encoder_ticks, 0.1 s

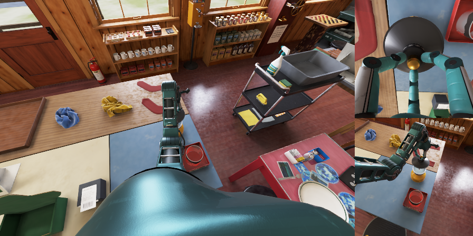R joints 15 37 83 -7 -81 -170, 604 -157 1080, 0 0 -100, -90 44 0, 33, tips 0 -25 152, 21 12 152, -21 12 152. Torso joints 825. Camera 99 -22 1710, 55 -18 -81, -31 -95 0
2223,2470,2996,1968,1126,109,33,0,-25,152,21,12,152,-21,12,152,825

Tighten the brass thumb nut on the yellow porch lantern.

2222,2470,2994,1967,1128,110,24,0,-20,152,17,10,152,-17,10,152,825
